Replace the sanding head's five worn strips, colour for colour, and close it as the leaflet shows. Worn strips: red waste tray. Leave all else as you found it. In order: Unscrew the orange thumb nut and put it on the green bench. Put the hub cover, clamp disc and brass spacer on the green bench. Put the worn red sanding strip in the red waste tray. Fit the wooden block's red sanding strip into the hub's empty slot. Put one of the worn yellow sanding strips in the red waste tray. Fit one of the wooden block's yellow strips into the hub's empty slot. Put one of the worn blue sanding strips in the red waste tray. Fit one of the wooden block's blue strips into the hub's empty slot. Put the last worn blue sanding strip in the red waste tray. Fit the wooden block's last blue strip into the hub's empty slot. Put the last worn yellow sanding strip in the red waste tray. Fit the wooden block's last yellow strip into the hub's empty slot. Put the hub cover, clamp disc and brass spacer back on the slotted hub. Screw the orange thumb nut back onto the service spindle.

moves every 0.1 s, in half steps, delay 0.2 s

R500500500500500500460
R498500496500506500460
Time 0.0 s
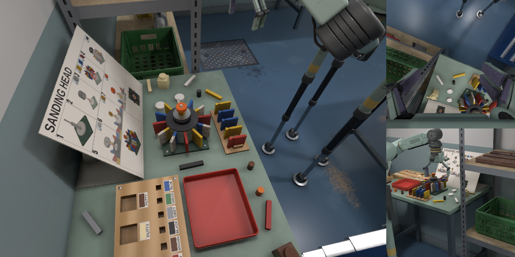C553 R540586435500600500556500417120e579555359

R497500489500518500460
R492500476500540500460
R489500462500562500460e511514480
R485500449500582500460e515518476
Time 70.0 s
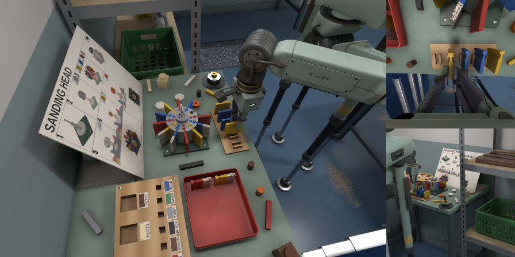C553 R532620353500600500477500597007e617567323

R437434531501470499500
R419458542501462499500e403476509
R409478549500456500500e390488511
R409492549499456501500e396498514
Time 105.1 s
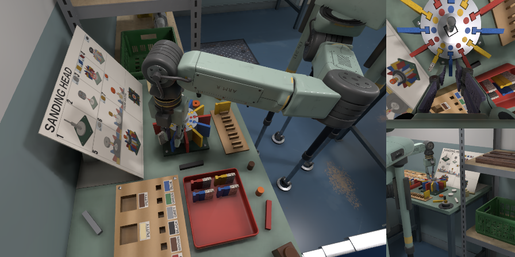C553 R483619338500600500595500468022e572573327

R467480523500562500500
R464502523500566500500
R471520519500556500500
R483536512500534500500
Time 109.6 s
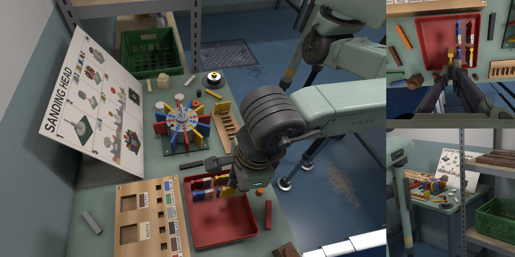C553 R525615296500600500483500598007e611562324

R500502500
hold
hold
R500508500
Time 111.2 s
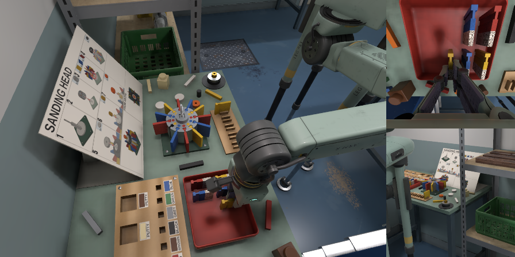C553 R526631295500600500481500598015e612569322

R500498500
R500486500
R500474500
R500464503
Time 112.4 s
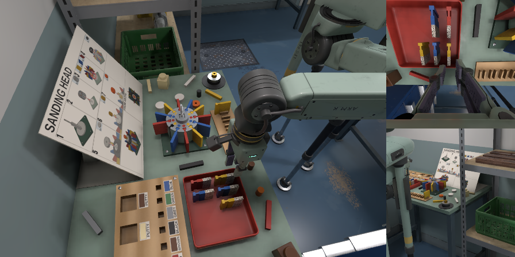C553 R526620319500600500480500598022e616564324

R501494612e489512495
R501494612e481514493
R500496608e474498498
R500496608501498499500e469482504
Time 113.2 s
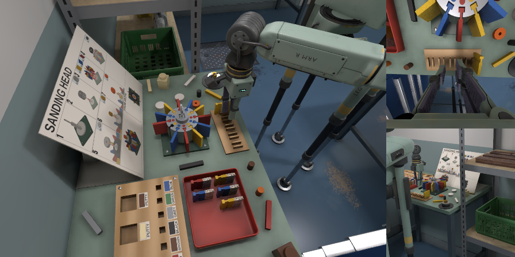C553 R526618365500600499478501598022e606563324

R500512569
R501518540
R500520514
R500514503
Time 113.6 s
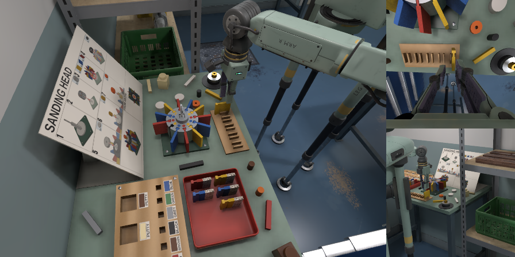C553 R526621379500600499477501597022e598561325

R500506500501500499500
R500500500
hold
R500500500
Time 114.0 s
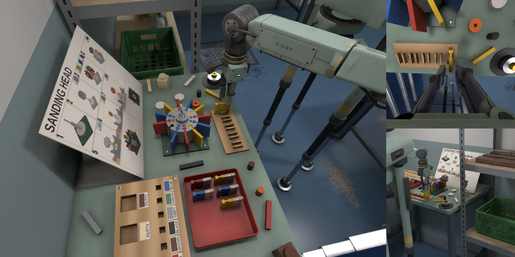C553 R526623380500600500477500597022e598562324

R500508500
R500516500
R500526500
R500532500
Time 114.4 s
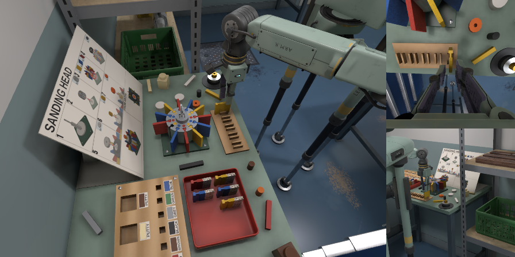C553 R526624380500600500477500597022e598562324

R500530500
R500522500500502500478
hold
hold
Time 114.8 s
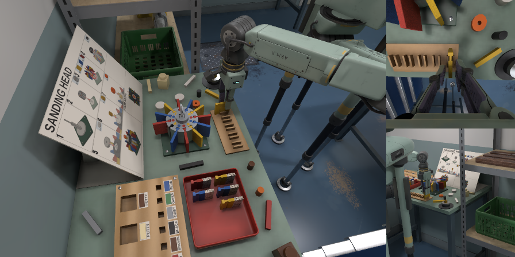C553 R526630380500600500478500597022e597565323

R500500500
hold
hold
hold
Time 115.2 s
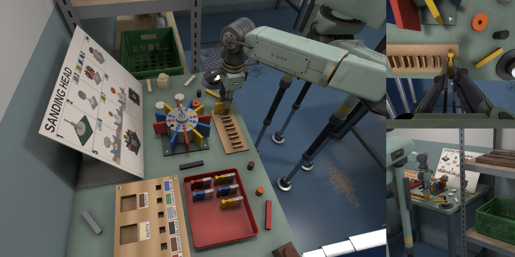C553 R526630380500600500478500598008e597565323

hold
R500498500
R500486500
R499470499
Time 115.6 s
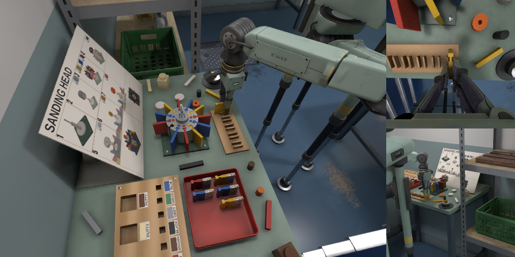C553 R526630380500600500478500598007e597565323

R491446495500510500500
R484426488500524500500
R465420475500550500500
R447422463500576500500
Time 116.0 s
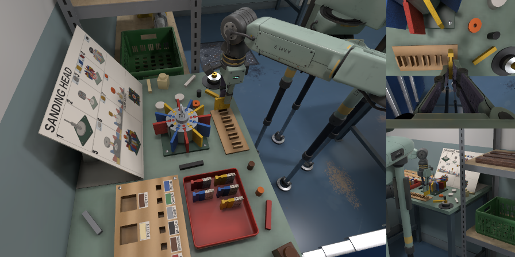C553 R524620378500600500486500599007e597562324

R434430453500596500500
R427436449499608501500
R424446447499612501500
R424454447497610500500
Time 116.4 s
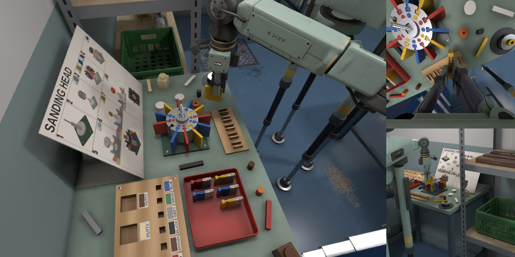C553 R512604369500600501548499588007e588565325

R424456447497612500500
R424458447497612503500
R424464447499612501500e450484527
R428472448499606501500e453476529
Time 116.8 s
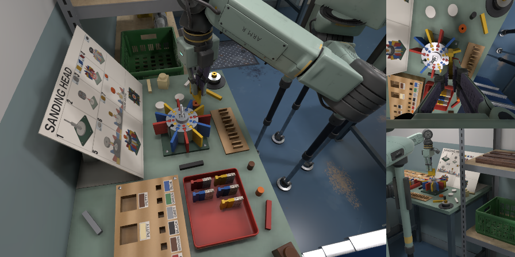C553 R496594358500600501596499527007e574568328

R427486449497606503500e457472531
R428506451497604503500e457488528
R441534458497588503500e469500518
R454556467499566501500e479512508
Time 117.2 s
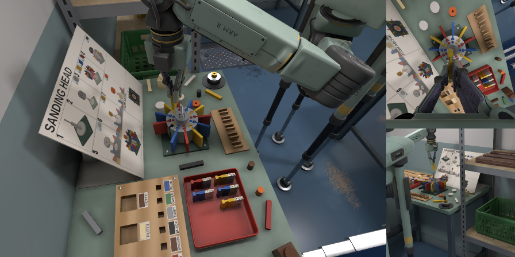C553 R482591348501600501588500453007e564564334

R473566479499540501500e493522496
R487564490499520501500
R496556496499510501500
R497540497
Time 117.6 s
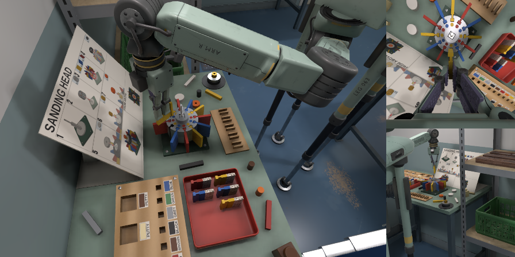C553 R475604343500600500568500427007e561568334

R499520501
hold
hold
hold
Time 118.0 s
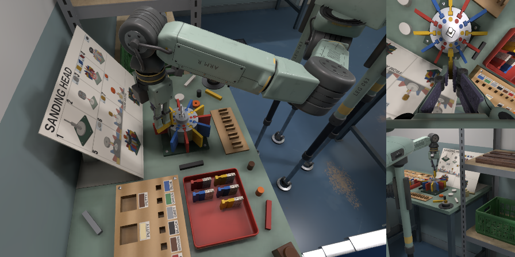C553 R475609343500600500567500426007e562571333

R499502499
R500504497500498500500
R501506499500496500500
R501508499
R500510500
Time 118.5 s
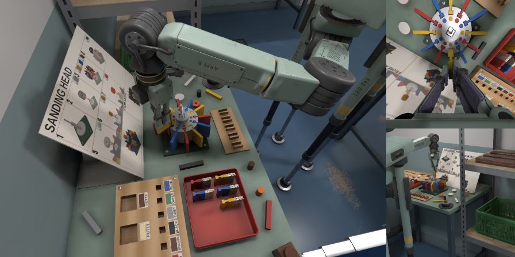C553 R475610343500600500568500426007e562571333

R500510500
R500508500
R500508500
R500508500
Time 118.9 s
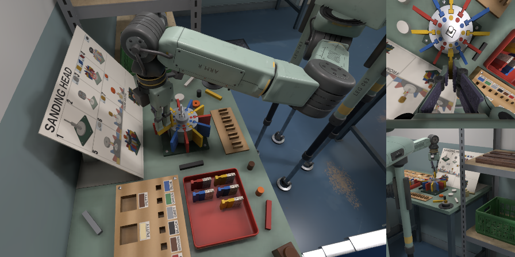C553 R475612343500600500568500427007e562572332

hold
hold
hold
R500514500
R500528500
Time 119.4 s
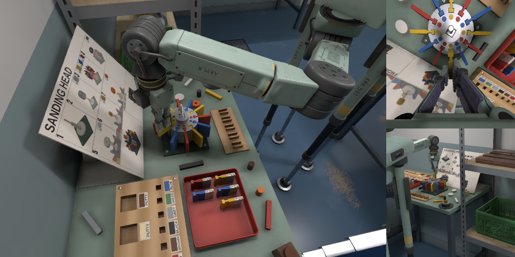C553 R475613343500600500568500427007e562572332

R500546500
R500552500
R500544500
R500530500
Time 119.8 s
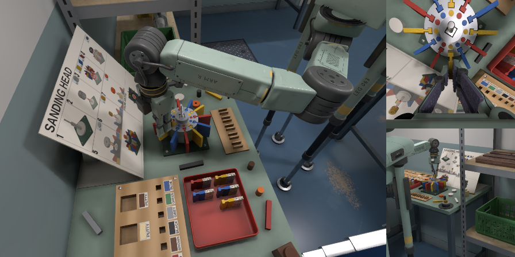C553 R475621343500600500568500427007e563576331

R500512500
R501504501500500500515
hold
hold
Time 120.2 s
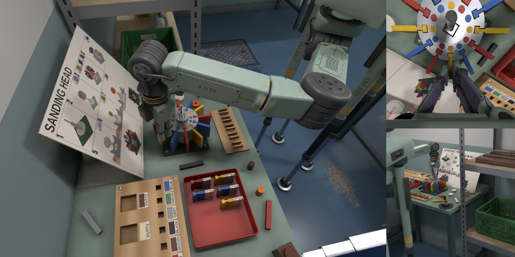C553 R475625342500600500568500427007e563578330

hold
hold
hold
R500498500
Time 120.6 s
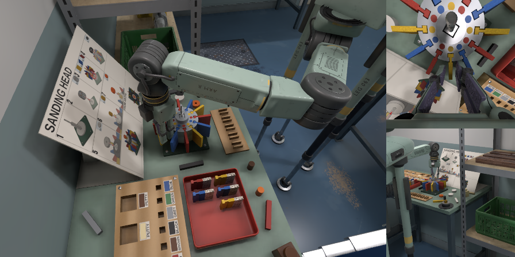C553 R475625343500600500568500427022e563578330

R500486500
R500468500
R500438503500496500500
R504416510500490500500
R518410531500474500500
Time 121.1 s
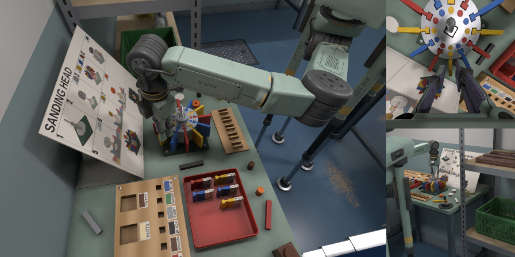C553 R475618343500600500569500427022e563575331

R530424553500456500540
R540450577500436500540
R547476592501422499540
R553500598501416499540
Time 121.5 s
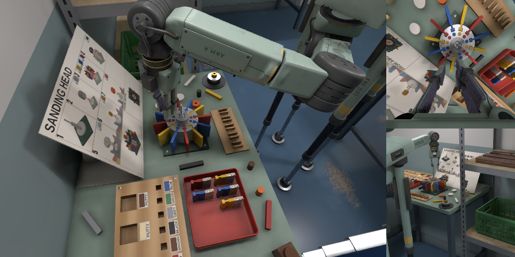C553 R481602353499600499587500451029e565566333

R555514602501412499534
R555524602501414499500
R553532601501414499500
R553536598503414500500e501496501
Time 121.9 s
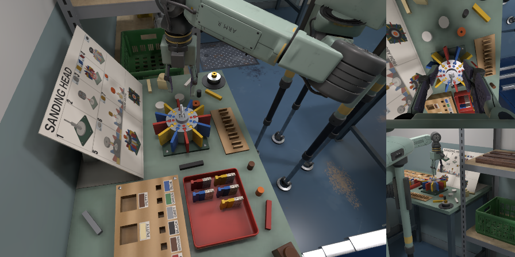C553 R491604374500600499600500510063e570560333

R552536596503418500500e487516499
R552536599503416500500e479518502
R552536599501416499500e466522506
R550536595501418499500e465512514
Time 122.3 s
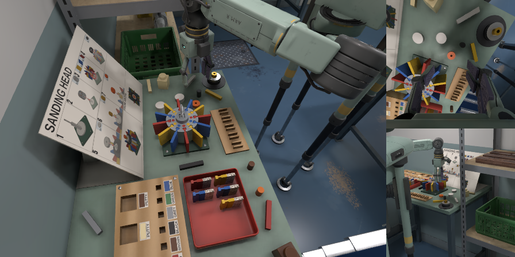C553 R502611394499600499576501565071e568560334

R550538592501422499500e459514517
R547538589501424499500e458508521
R544538584503430500500e451522522
R536536567503442500500e459514522
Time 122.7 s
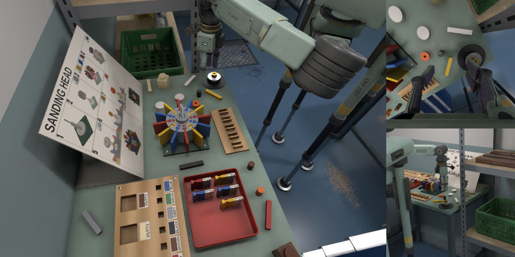C553 R513619414500600499528501596071e560562337

R527534550501456499500e471504519
R515530528501476499500
R506524511500490500500
R501514501
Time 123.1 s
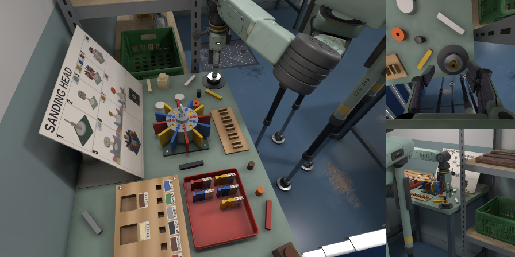C553 R518626425500600500497500600071e553563341

hold
hold
hold
R500512500
R500526503
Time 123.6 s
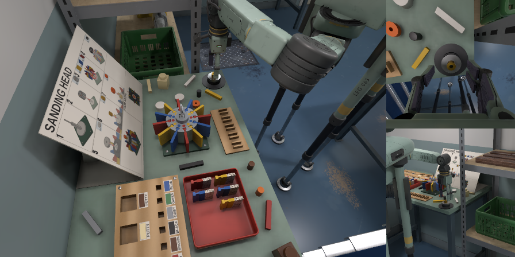C553 R518628425500600500495500600071e553564342

R500540503
R500542503
R500540500
R500530500
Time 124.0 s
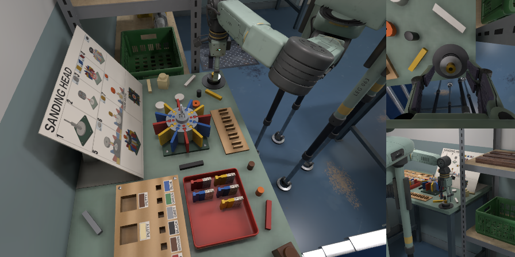C553 R518634425500600500495500600071e551566342

R500516500
hold
hold
R500500500500500500474
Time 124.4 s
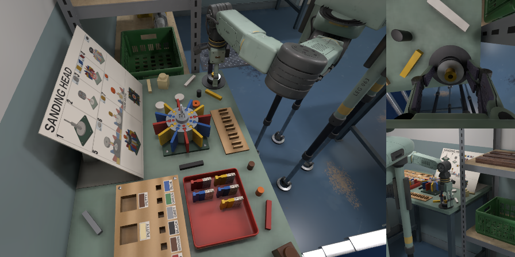C553 R518639425500600500495500600071e551568342

hold
hold
hold
hold
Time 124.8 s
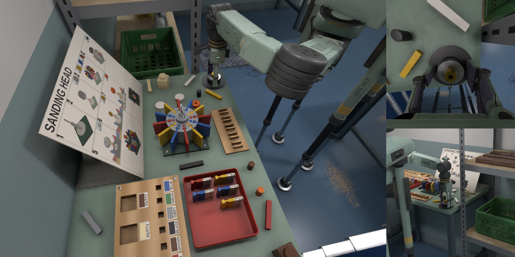C553 R518639425500600500495500600060e551568342

hold
hold
hold
R500498500
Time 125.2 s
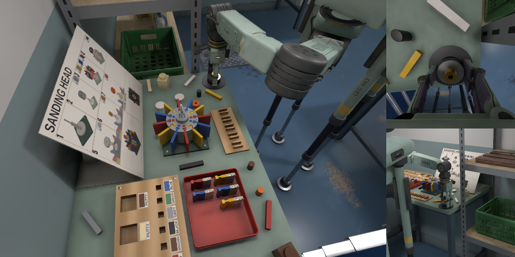C553 R518639425500600500495500600055e551568342

R500486500
R500472500
R498460496
R495454487
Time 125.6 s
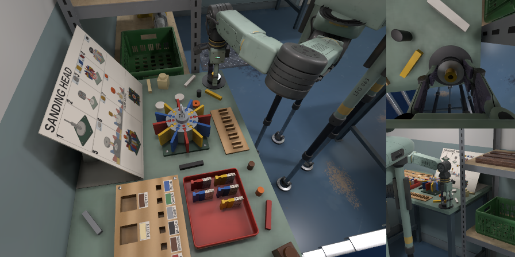C553 R518638425500600500495500600054e551567342

R484450465
R475446440
R467446422
R463446412
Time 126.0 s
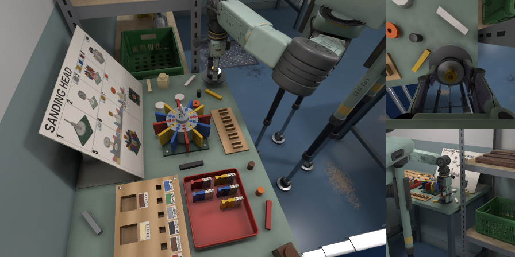C553 R516628420500600500495500600054e557564338

R458446405500500500500e546508469
R458450405e539506476
R457450403e534500482
R458450402
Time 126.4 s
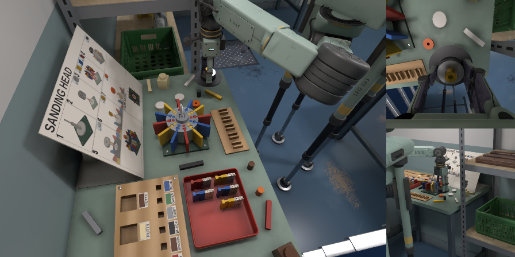C553 R508617402500600501495499600054e567565332

R460452406
R458452402
R458454405
R460458406
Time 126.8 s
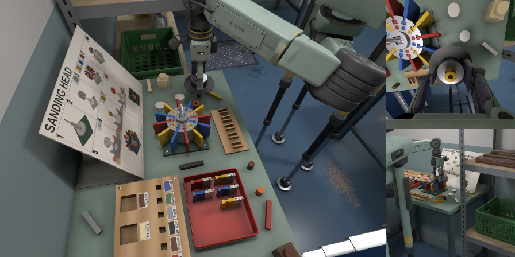C553 R500607381500600501495499600054e572564330

R461470413
R464482419
R473504441
R485524469
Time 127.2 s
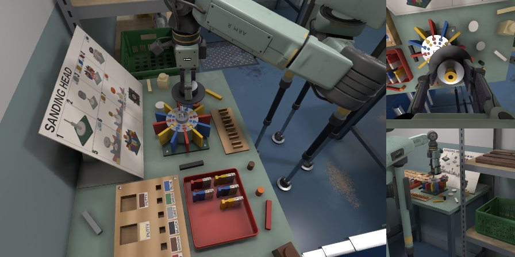C553 R492599362500600501495499600054e572563330

R493532487
R497530497
R500516500
hold
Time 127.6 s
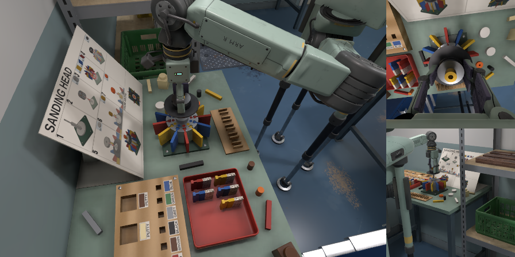C553 R489604355500600500495500600054e572566329

hold
hold
R500502500
R500504500
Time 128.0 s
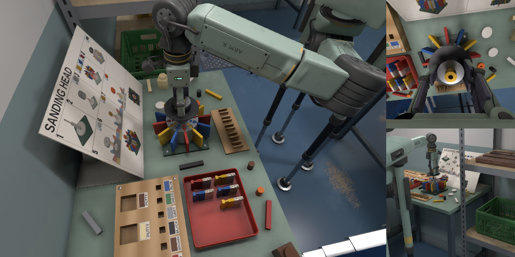C553 R489606355500600500495500600054e572567329

R500508500
R501510501
R501510501
R500510500
